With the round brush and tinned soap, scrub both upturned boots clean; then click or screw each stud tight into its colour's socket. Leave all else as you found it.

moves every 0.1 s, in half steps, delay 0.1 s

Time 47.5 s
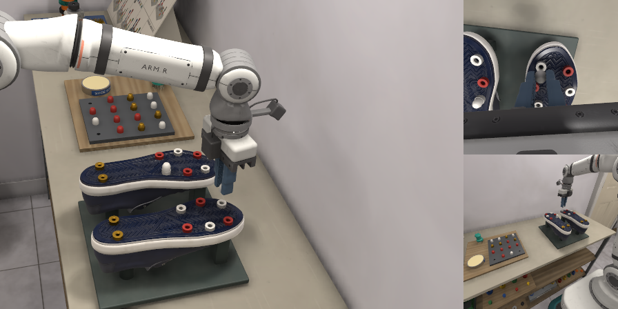C537 R516677462500600500551500414014e425607447

hold
hold
R499512502
R499524502
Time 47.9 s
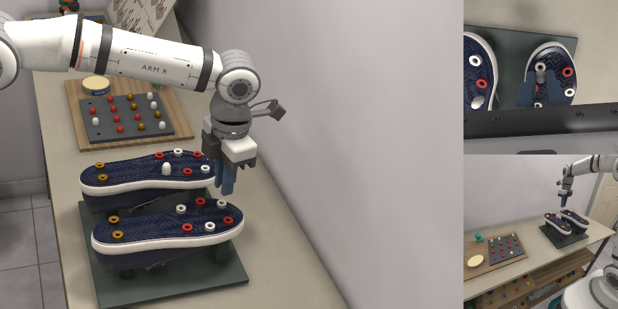C537 R516677462500600500551500414014e425607447

R499528502
R500522500
R500516500
R500516500
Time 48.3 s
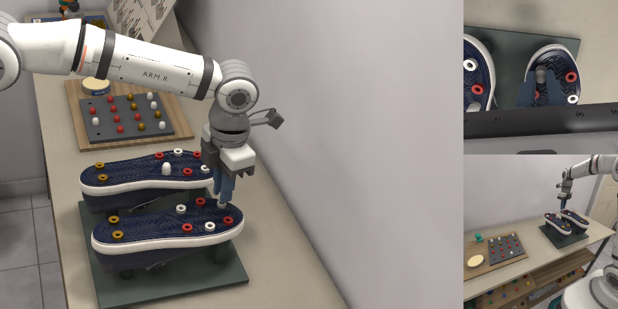C537 R516682463500600500551500414014e426608447

R500516500
R500522500
R500524500
R500528500
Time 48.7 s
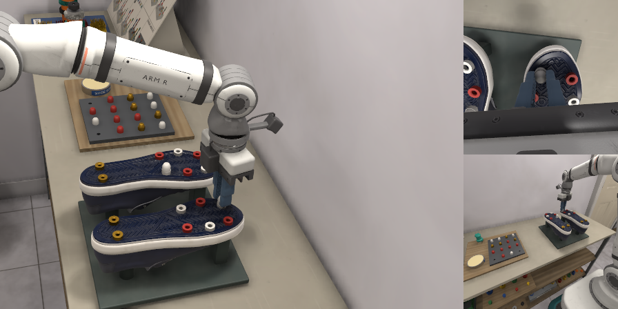C537 R516684462501600500551500414014e426608447

hold
hold
R500514500
R500500500
R500496500
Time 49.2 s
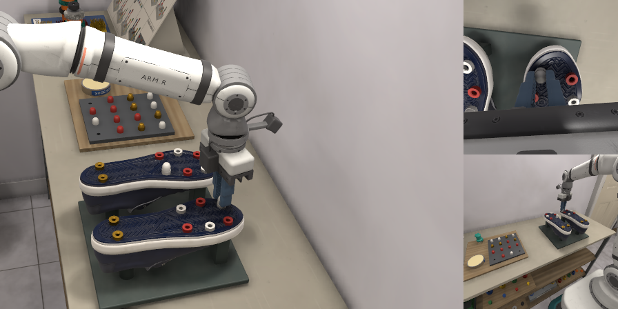C537 R516684462501600500551500414014e426608447

hold
hold
R500496500500500500514
hold
hold
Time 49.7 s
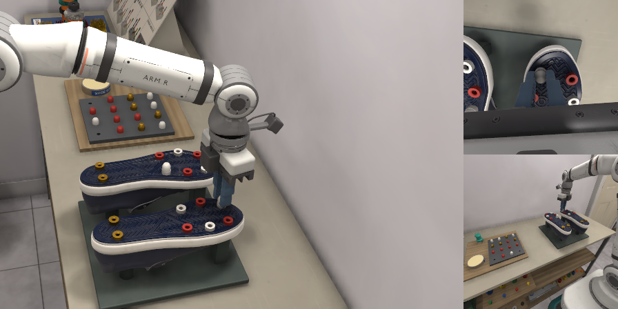C537 R516684462500600500551500414016e426608447

hold
R500498500
R499480502
R496462507
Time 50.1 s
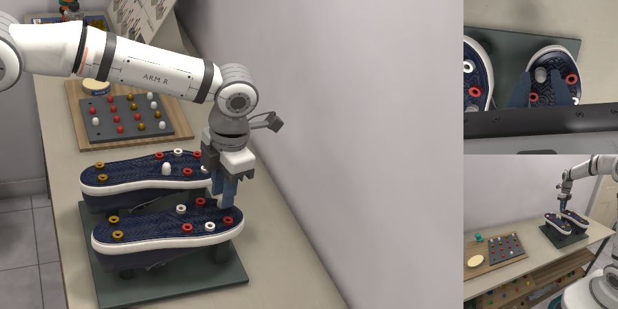C537 R516683462500600500551500414028e426608447

R478456531
R457464559
R443478584
R437492592
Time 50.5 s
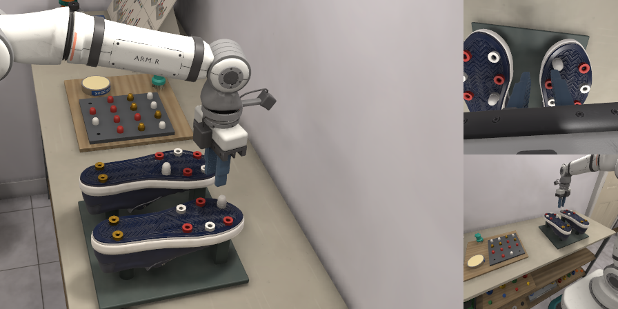C537 R511675470500600500551500414028e422606448

R435502595
R433500596
R434500597
R434500597
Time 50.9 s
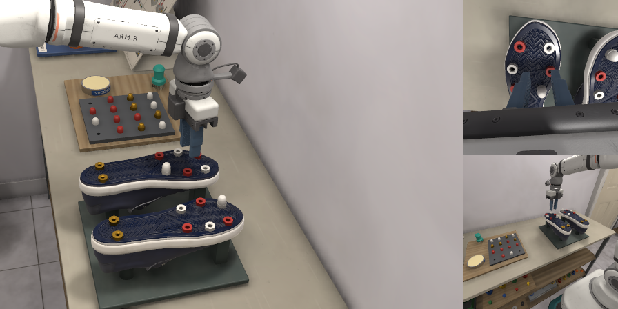C537 R497675490500600500551500414028e414604452

R435506595
R435512595
R437524592
R439538588
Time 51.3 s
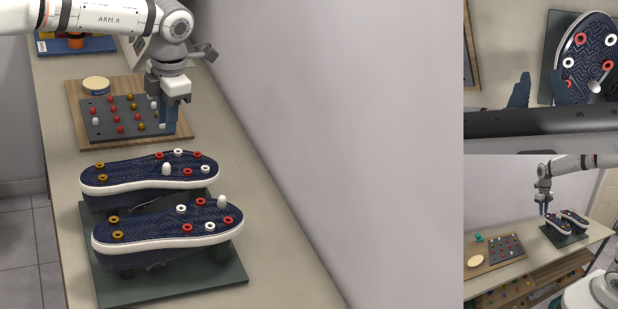C537 R484677509500600499551499414028e410603457

R441550584
R442556585
R442558585
R443556584
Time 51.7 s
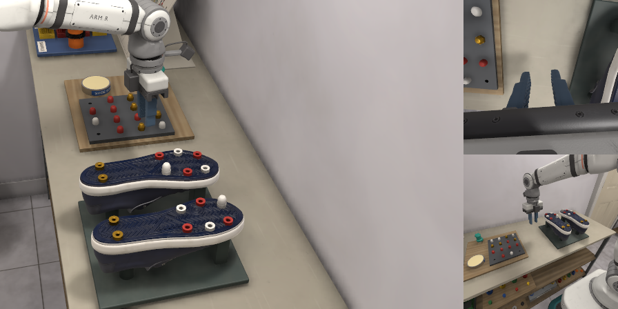C537 R472687526500600499551499414028e408604463

R441556583
R442556581
R447554576
R456548567
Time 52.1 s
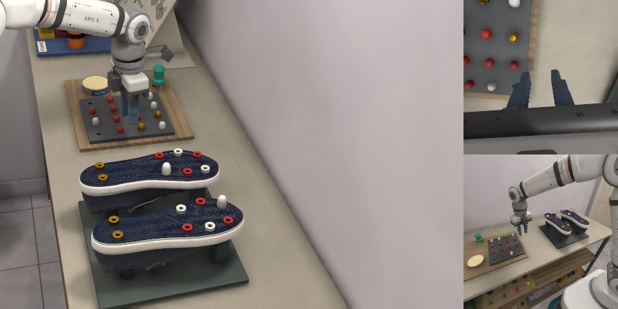C537 R461698543500600499551499414028e409607472

R468538547
R483528525
R493516510
hold
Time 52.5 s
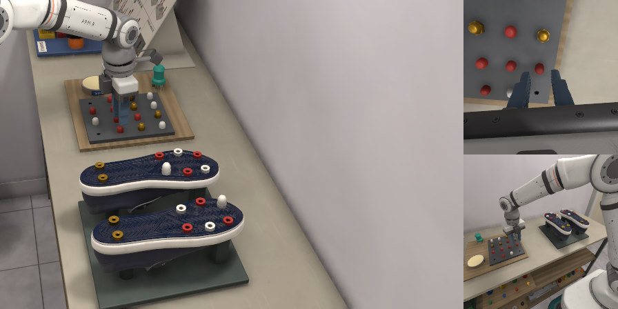C537 R455706551500600499551499414028e409610480

hold
hold
hold
R500516500
R498532499
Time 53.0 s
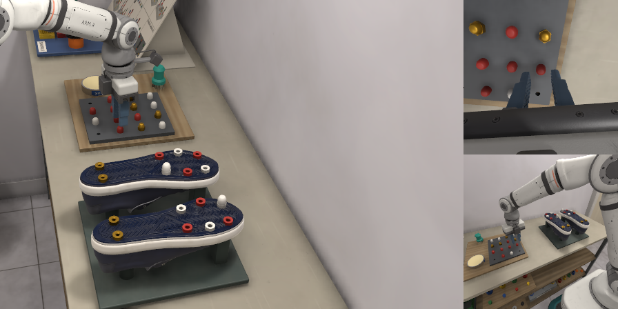C537 R455706552500600500551500414028e409610480

R498536499
R500524500
R500512500
hold
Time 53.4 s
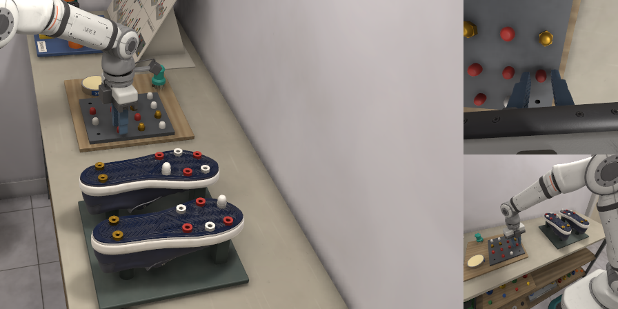C537 R455712552500600500551500414028e411612482

hold
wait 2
R500498500500500500472
hold
hold
